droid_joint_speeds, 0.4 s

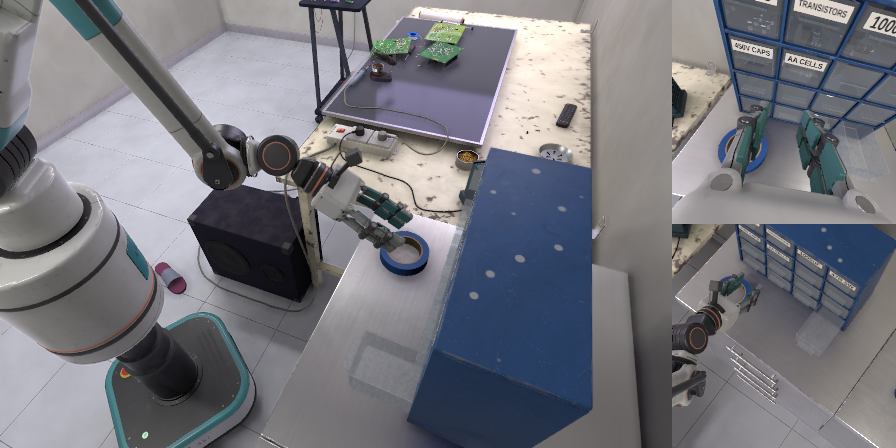R joints 31 40 159 146 -37 43, 596 -437 173, 51 -70 -49, -82 -57 -4, 48. Torso joints 204. Camera 266 -771 704, 35 57 -74, 83 -56 -4

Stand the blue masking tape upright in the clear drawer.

[-0.06, 0.30, 0.03, 0.30, -0.31, -0.31, 0.60, 0.000]
